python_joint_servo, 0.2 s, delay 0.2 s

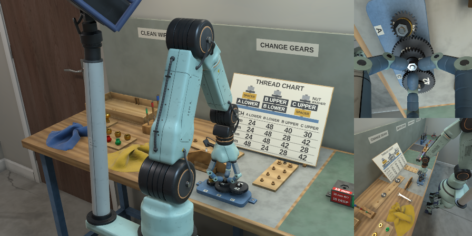R joints -4 11 135 -1 27 48, 317 24 54, -1 0 -100, 74 -68 0, 19, tips 0 -18 133, 15 9 132, -15 8 132. Torso joints 287. Base. Camera -774 -639 863, 72 56 -40, 59 -80 -7
arm.servo_j([-0.073, 0.193, 2.361, -0.023, 0.468, 0.835])
arm.gripper.move(0.019)
arm.move_thumb(0.000, -0.018, 0.133)
arm.move_index(0.015, 0.009, 0.132)
arm.move_middle(-0.015, 0.008, 0.132)
torso.move(0.287)
base.move(0.000, 0.000, 0.000)

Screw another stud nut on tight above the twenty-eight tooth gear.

arm.servo_j([-0.076, 0.193, 2.360, -0.026, 0.468, -0.032])
arm.gripper.move(0.018)
arm.move_thumb(0.000, -0.017, 0.133)
arm.move_middle(-0.015, 0.007, 0.132)
